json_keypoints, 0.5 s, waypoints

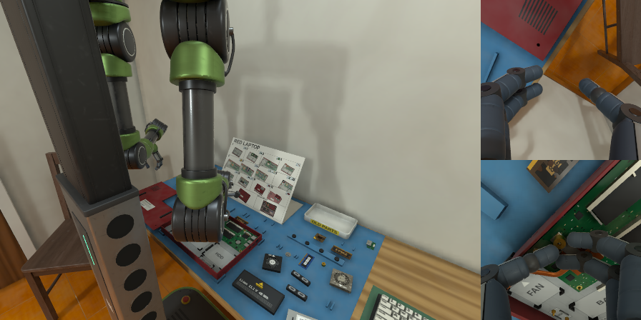R 282 -34 25, 0 -1 -100, -64 -77 0, 2, tips 0 -11 127, 12 15 132, -12 1 127. L 265 489 108, 0 0 -100, -50 87 0, 42, tips 0 30 146, 12 -29 146, -12 -29 147. Base. Camera -245 -623 652, 68 61 -41, 67 -74 0
{"right": {"points": [282.3, -33.4, 144.6, 289.3, -25.7, 24.5, 275.4, -42.3, 24.6], "thumb": [0.0, -10.7, 127.3], "index": [11.5, 14.9, 131.7], "middle": [-11.5, 1.2, 126.6]}, "left": {"points": [264.9, 488.7, 227.9, 249.4, 515.6, 107.9, 280.4, 461.8, 107.9], "thumb": [0.0, 30.2, 145.5], "index": [11.5, -29.0, 146.5], "middle": [-11.5, -28.9, 146.6]}, "base": [0.0, 0.0, 0.000]}

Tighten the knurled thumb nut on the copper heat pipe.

{"right": {"points": [282.9, -33.6, 144.1, 293.6, -21.2, 24.1, 272.0, -47.1, 24.2], "thumb": [0.0, -15.9, 129.3], "index": [11.5, 15.3, 130.7], "middle": [-11.5, 14.3, 130.2]}, "left": {"points": [265.3, 488.5, 228.0, 249.7, 515.4, 108.0, 280.8, 461.6, 108.0], "thumb": [0.0, 30.5, 145.4], "index": [11.5, -29.6, 146.6], "middle": [-11.5, -29.5, 146.7]}, "base": [0.0, -0.1, 0.000]}
